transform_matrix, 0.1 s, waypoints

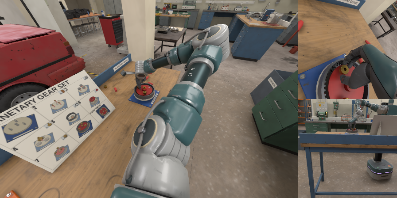R 259 -646 927, 0 0 -100, 37 -93 0, 24, tips 14 25 124, 24 64 125, 6 65 125, -10 41 61, -21 40 56. Base. Head -78 46. Camera 66 -85 1394, 14 -68 -72, -98 -21 0
matrix: 0.929 0.370 0.000 0.259 0.370 -0.929 0.000 -0.646 0.000 0.000 -1.000 0.927; gripper: 0.024; thumb: 0.014 0.025 0.124; index: 0.024 0.064 0.125; middle: 0.006 0.065 0.125; ring: -0.010 0.041 0.061; little: -0.021 0.040 0.056
base: 0.000 0.000 0.000
head: -1.364 0.798

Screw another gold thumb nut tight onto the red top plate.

matrix: 0.805 0.594 0.006 0.259 0.594 -0.805 -0.005 -0.646 0.002 0.007 -1.000 0.928; gripper: 0.021; thumb: 0.015 0.026 0.124; index: 0.024 0.065 0.125; middle: 0.006 0.057 0.125; ring: -0.010 0.040 0.066; little: -0.021 0.040 0.060
base: 0.000 0.000 0.001
head: -1.349 0.799
